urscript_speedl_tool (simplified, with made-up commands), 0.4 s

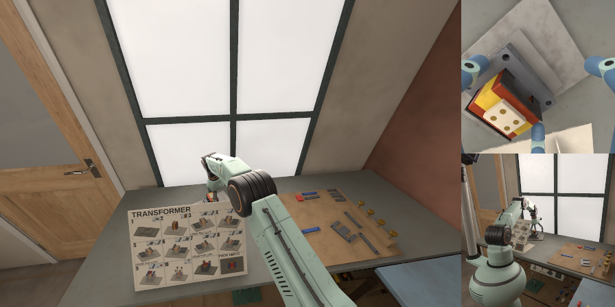R -65 657 594, 11 99 6, 80 -5 -60, 109, tips 0 -64 146, 53 31 147, -54 31 147. Base. Camera 734, 0 53 85, 100 0 0

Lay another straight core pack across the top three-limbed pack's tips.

speedl(in_tool([0.005, 0.003, -0.047, 0.00, 0.00, 0.00]), a=5)
rq_move(61)
set_thumb([0.000, 0.004, 0.003])
set_index([0.000, 0.000, 0.000])
set_middle([0.000, 0.000, 0.000])
set_base([0.000, 0.000, 0.000])
